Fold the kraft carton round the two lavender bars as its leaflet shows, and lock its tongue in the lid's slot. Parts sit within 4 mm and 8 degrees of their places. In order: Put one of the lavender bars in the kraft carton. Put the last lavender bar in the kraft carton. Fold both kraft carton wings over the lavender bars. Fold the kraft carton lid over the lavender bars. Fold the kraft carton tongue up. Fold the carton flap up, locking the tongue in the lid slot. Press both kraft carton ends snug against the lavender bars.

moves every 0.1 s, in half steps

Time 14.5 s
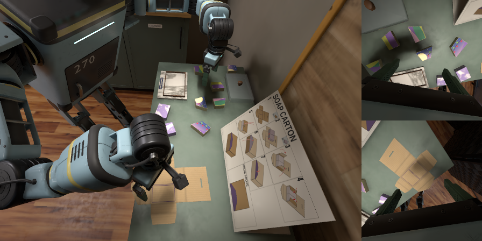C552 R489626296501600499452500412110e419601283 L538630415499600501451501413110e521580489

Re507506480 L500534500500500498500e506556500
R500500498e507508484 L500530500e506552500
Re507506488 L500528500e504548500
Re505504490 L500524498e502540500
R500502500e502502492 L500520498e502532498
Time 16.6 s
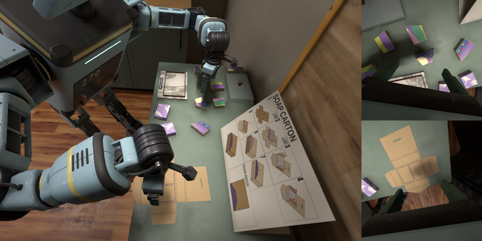C552 R490632294501600499499499400098e417594275 L538641415500600501452501412110e522598489

R502516496502464500500
R502518496500464500500
R502518496500464500500
R502518496500464500500
R502518496500462500500
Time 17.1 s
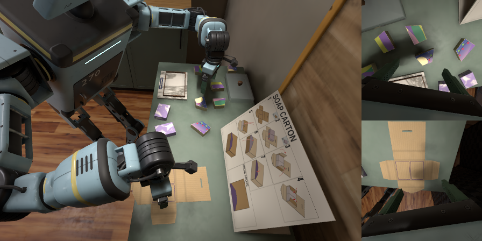C552 R491637293500600500530500405098e417596275 L538640415500600501452501412110e522598489

R502518496500462500500
R502516496500464500500
R502516496500464500500
R504516496500464500500
R504516496500464500500
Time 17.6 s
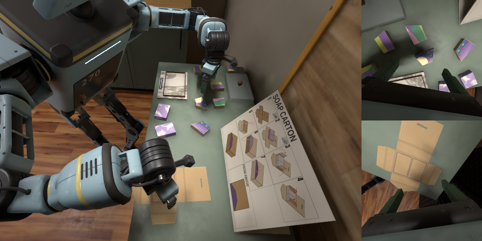C552 R492642292500600500565500424098e417597276 L538640415500600501452501412110e522598489

R502518496500462500500e500500500
R500518496500464500500e500500500
R502516496500464500500e498502500 L500500500
R502516496500464500500
R502516496500464500500
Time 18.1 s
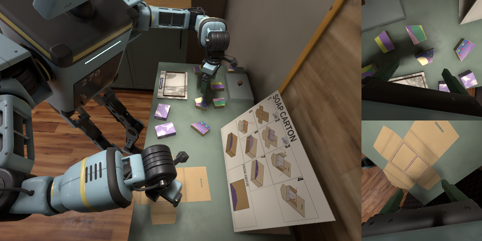C552 R492646291500600500587500451098e417598276 L538640415500600501452501412110e522598489

R502518496500464500500
R502518496500464500500
R502516496500464500500
R502516498500464500500
R502516498500462500500
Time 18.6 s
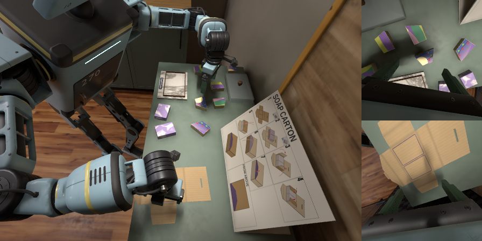C552 R493651290500600500599500485098e417600276 L538640415500600501452501412110e522598489

R504516496500462498500
R504516496500464498500
R500512496500476500500
hold
hold
